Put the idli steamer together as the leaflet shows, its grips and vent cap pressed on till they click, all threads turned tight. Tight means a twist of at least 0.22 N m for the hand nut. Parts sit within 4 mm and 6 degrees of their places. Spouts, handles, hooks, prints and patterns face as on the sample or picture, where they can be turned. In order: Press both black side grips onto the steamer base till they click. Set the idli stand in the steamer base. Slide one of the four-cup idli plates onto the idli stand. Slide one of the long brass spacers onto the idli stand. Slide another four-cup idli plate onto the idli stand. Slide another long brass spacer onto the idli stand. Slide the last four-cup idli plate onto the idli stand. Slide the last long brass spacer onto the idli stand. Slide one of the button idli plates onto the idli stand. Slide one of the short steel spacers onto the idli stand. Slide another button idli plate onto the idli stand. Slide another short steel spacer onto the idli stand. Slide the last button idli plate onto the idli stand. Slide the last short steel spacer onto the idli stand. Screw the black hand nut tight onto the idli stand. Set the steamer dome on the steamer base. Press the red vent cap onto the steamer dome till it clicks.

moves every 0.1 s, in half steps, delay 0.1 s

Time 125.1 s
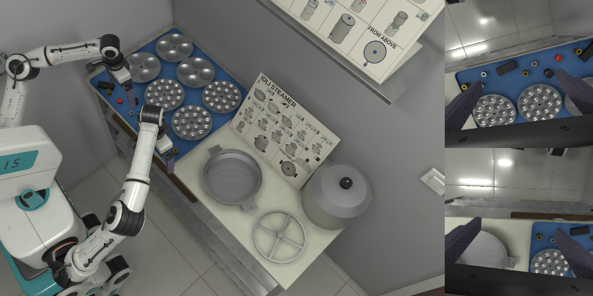C562 R462815405500600500440500580128e449762332 L422824477500600500439500579128e349772464

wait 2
L503502497
L507506495498502499500
L511512493497504495500
L513516490495504493500e497516513
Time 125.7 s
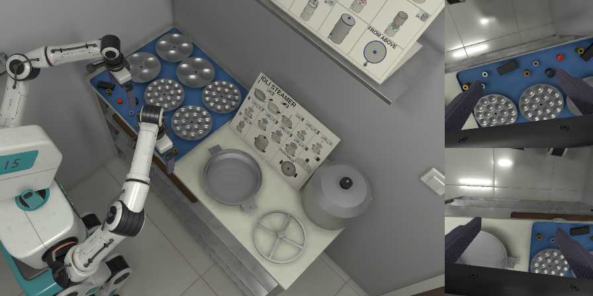C562 R462815405500600500440500580128e449762332 L423826476502600499440502580128e349772464

L517516486495504493500e500522516
L521518481494506492500e500522518
L524520481493508489500e499524520
L527522478492508488500e496530520
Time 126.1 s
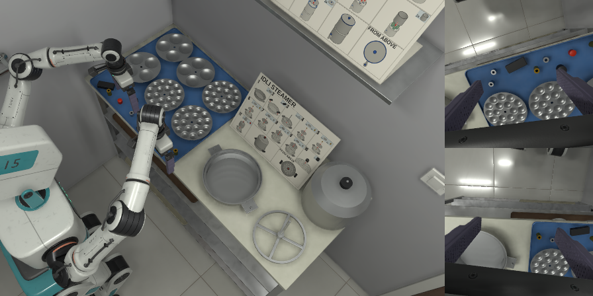C562 R462815405500600500440500580128e449762332 L427829472507600495444508582128e349776467

L529522475492506485500e495534522
L532518472489506483500e493536523
L532514472488506480500e489540525
L533510470488506477500e488544527
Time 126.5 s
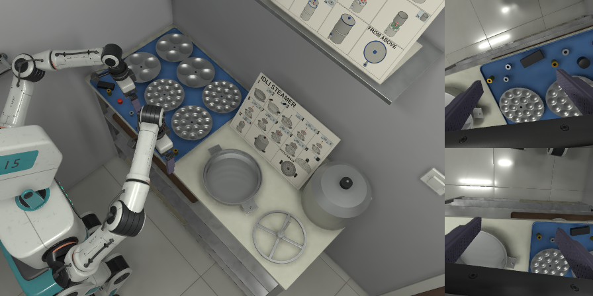C562 R462815405500600500440500580128e449762332 L433833467518597487450521584128e348783472

L533504470488506474500e485550527
L532498472486504473500e482550524
L531490476488500471500e481552523
L530480480487498468500e476554522
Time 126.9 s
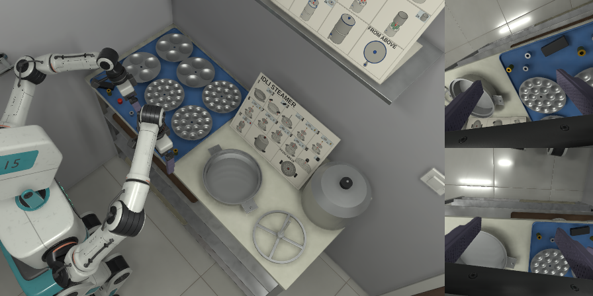C562 R462815405500600500440500580128e449762332 L441834460536590477458538583128e345794477

L526470488487498466500e470554520
L522460495488496461500e466558519
L520452507491492458500e460560516
L525442526500490450500e456558512
